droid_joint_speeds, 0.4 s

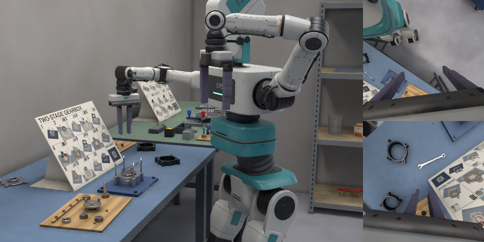R joints 95 74 -87 109 -86 96 -57, 411 -377 981, 0 1 -100, 100 3 0, 28. L joints -6 134 35 108 -40 95 -143, 336 285 1200, 0 0 -100, 0 100 0, 128. Torso joints 371. Base. Camera 1107 1613 1450, -43 -88 -20, -90 44 0

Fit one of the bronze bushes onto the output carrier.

[-0.18, 0.11, -0.02, -0.54, -0.13, -0.16, -0.37, 0.78, 0.00, 0.00, 0.00, 0.00, 0.00, 0.00, 0.00, 0.00, 0.000, 0.000, 0.000, 0.000]
